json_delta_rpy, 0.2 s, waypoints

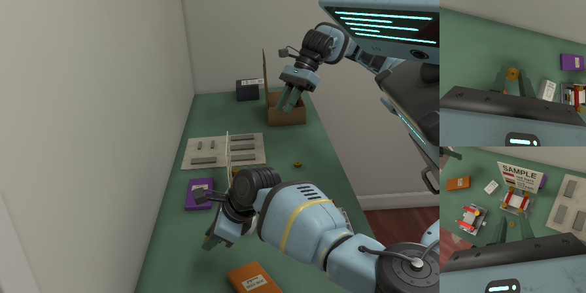R 449 -247 1067, 53 36 -76, 57 -82 0, 26. L 649 175 935, 55 -28 -79, -18 -96 22, 26. Base. Camera 523 903 1506, 10 -90 -43, -99 -6 -11

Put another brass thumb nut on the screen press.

{"right": {"position": {"x": -4.7, "y": -1.8, "z": 1.6}, "rotation": {"roll": 0.1, "pitch": -0.3, "yaw": 0.0}, "grip": 0.25}, "left": {"position": {"x": -3.8, "y": -2.5, "z": 3.3}, "rotation": {"roll": 0.4, "pitch": -0.4, "yaw": 0.1}, "grip": 0.18}, "base": {"forward": -83.0, "left": -28.8, "turn_left": -5.4}}
